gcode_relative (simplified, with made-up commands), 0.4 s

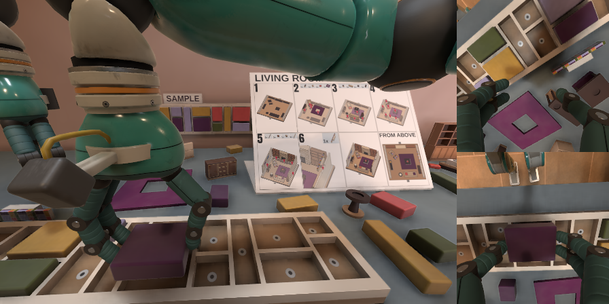R 352 51 69, 0 0 -100, 9 100 0, 68, tips 0 -45 145, 12 40 147, -12 40 146. L 473 244 105, 0 -1 -100, 68 74 0, 70, tips 0 44 146, 12 -43 147, -12 -43 146. Base. Camera 197 -14 228, 93 -14 -33, -15 -99 0

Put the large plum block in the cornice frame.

T1 G91 G1 X1.5 Y-0.3 Z-22.6 A-0.3 B0.0 C-0.3 S53.0
T2 G91 G1 X0.0 Y0.0 Z0.0 A0.0 B0.0 C0.0 S70.2
